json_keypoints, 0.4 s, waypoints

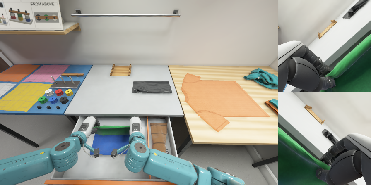R 454 22 764, 39 0 -92, 92 0 39, 0, tips 16 42 122, 21 57 124, 4 58 124. L 454 223 764, 39 0 -92, -92 1 -39, 0, tips 15 -37 125, 21 -52 126, 4 -51 126. Base. Head 0 45. Camera 180 0 1292, 71 0 -71, 0 -100 0
{"right": {"points": [406.3, 22.3, 874.3, 444.3, 22.2, 760.0, 463.1, 22.1, 768.1], "thumb": [15.9, 41.8, 122.1], "index": [20.9, 56.9, 124.1], "middle": [4.3, 57.7, 124.2]}, "left": {"points": [407.8, 223.5, 874.1, 445.1, 223.4, 759.6, 463.6, 223.3, 767.4], "thumb": [15.4, -37.0, 125.3], "index": [21.4, -51.5, 126.0], "middle": [4.0, -51.4, 125.6]}, "base": [0.0, 0.0, 0.000], "head": [0.001, 0.785]}

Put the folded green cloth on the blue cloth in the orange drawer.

{"right": {"points": [373.4, 22.3, 835.0, 402.0, 22.2, 718.1, 421.0, 22.1, 724.4], "thumb": [16.2, 50.3, 118.9], "index": [20.7, 50.1, 121.6], "middle": [4.4, 55.1, 123.1]}, "left": {"points": [374.6, 224.3, 834.3, 403.2, 223.9, 717.3, 422.2, 223.8, 723.6], "thumb": [16.6, -57.7, 117.5], "index": [19.9, -39.0, 120.9], "middle": [4.7, -45.0, 122.2]}, "base": [0.0, 0.1, 0.000], "head": [0.003, 0.784]}
